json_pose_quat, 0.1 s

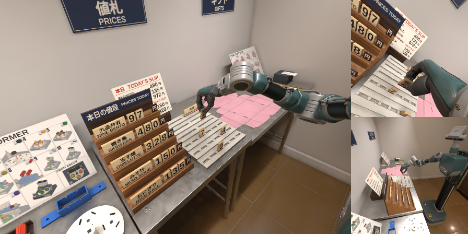R 557 -151 164, 20 0 -98, 98 1 20, 3, tips 15 38 124, 24 56 125, 6 57 125, -10 42 56, -22 42 51. Base. Camera 152 292 519, 68 -49 -54, -63 -77 -9
{"arm": {"position": [0.557, -0.151, 0.164], "rotation": [0.073, 0.701, 0.706, 0.071], "gripper": 0.003, "thumb": [0.015, 0.038, 0.124], "index": [0.024, 0.056, 0.125], "middle": [0.006, 0.057, 0.125], "ring": [-0.010, 0.042, 0.056], "little": [-0.022, 0.042, 0.051]}, "base": [0.000, 0.000, 0.000]}

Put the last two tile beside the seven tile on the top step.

{"arm": {"position": [0.580, -0.106, 0.187], "rotation": [0.081, 0.700, 0.705, 0.081], "gripper": 0.000, "thumb": [0.017, 0.054, 0.118], "index": [0.022, 0.047, 0.122], "middle": [0.006, 0.049, 0.122], "little": [-0.021, 0.041, 0.051]}}
